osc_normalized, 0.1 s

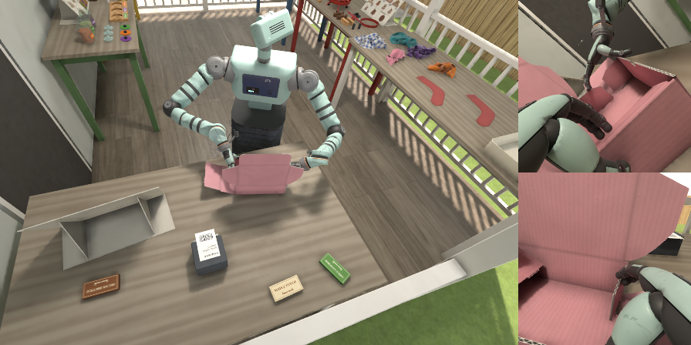R 498 -37 862, 0 64 -76, 100 5 4, 81, tips 15 -31 89, 18 110 90, 3 111 91. L 506 173 866, 5 -28 -96, -22 93 -28, 37, tips 13 -15 104, 17 -64 105, 4 -65 105. Base. Camera 1263 75 1839, -61 -2 -79, -12 99 7

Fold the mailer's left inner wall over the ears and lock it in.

[0.000, 0.000, 0.000, 0.000, 0.000, 0.000, -1.00, -0.009, -0.002, -0.002, 0.000, 0.000, 0.000, 0.000, 0.000, 0.000, 0.000, 0.000, 0.000, 0.000, 0.000, 0.000, 0.11, 0.000, 0.000, 0.000, 0.000, 0.000, 0.000, 0.000, 0.000, 0.000, 0.000, 0.000, 0.000]
